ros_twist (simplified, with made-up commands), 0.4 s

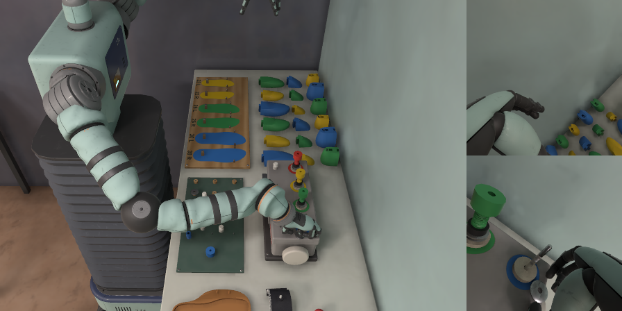R 582 -359 957, 2 10 -99, 99 -17 0, 23, tips 13 15 91, 13 64 91, 5 37 63. L 471 143 1347, 0 0 -100, -100 0 0, 81, tips 13 10 103, 18 -89 104, 3 -90 105. Base. Camera 411 -997 1873, -1 72 -70, 100 1 0

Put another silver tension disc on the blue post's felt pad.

right_twist: {linear: {x: 0.001, y: 0.001, z: -0.010}, angular: {x: 0.00, y: 0.00, z: 0.00}}
right_gripper: {position: 0.023}
right_thumb: {thumb_x: -0.001, thumb_y: 0.004, thumb_z: -0.002}
right_index: {index_x: 0.000, index_y: -0.004, index_z: 0.000}
right_middle: {middle_x: 0.000, middle_y: 0.000, middle_z: 0.000}
left_twist: {linear: {x: 0.000, y: 0.000, z: 0.000}, angular: {x: 0.00, y: 0.00, z: 0.00}}
left_gripper: {position: 0.081}
left_thumb: {thumb_x: 0.000, thumb_y: 0.000, thumb_z: 0.000}
left_index: {index_x: 0.000, index_y: 0.000, index_z: 0.000}
left_middle: {middle_x: 0.000, middle_y: 0.000, middle_z: 0.000}
cmd_vel: {linear: {x: 0.000, y: 0.000}, angular: {z: 0.000}}
